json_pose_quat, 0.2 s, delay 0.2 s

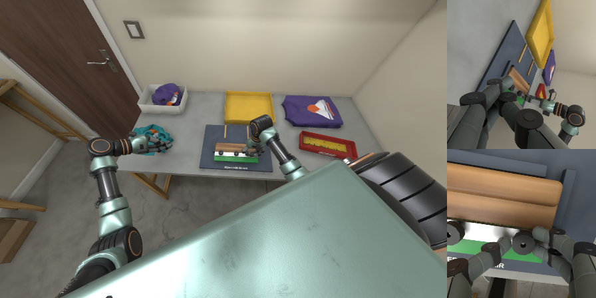R 421 -341 857, 0 0 -100, -29 -96 0, 24, tips 0 -21 144, 12 21 146, -12 20 146. L 573 36 1008, 18 -85 -50, 10 -49 87, 0, tips 0 -27 140, 12 -19 154, -12 -18 154. Base. Camera 116 -30 1554, 48 -22 -85, -42 -91 0
{"right": {"position": [0.421, -0.341, 0.857], "rotation": [0.000, 0.989, -0.146, 0.001], "gripper": 0.024, "thumb": [0.000, -0.021, 0.144], "index": [0.012, 0.021, 0.146], "middle": [-0.012, 0.020, 0.146]}, "left": {"position": [0.573, 0.036, 1.008], "rotation": [0.498, 0.861, 0.090, 0.052], "gripper": 0.000, "thumb": [0.000, -0.027, 0.140], "index": [0.012, -0.019, 0.154], "middle": [-0.012, -0.018, 0.154]}, "base": [0.000, 0.000, 0.000]}

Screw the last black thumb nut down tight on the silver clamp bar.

{"right": {"position": [0.419, -0.342, 0.857], "rotation": [0.000, 0.951, 0.308, 0.000], "gripper": 0.029, "thumb": [0.000, -0.024, 0.145], "index": [0.012, 0.023, 0.146], "middle": [-0.012, 0.022, 0.147]}, "left": {"thumb": [0.000, -0.033, 0.136], "index": [0.012, -0.014, 0.154], "middle": [-0.012, -0.014, 0.152]}}
